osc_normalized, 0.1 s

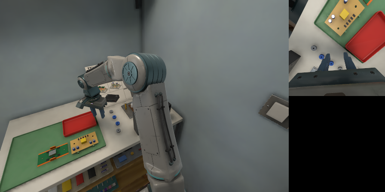R 571 80 957, 0 -1 -100, 70 71 0, 41. Base. Camera -1 108 1484, 69 -39 -61, -49 -87 0

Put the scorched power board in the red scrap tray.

[0.032, -0.143, -0.002, -0.004, 0.003, 0.114, 0.26, 0.000, 0.000, 0.000]
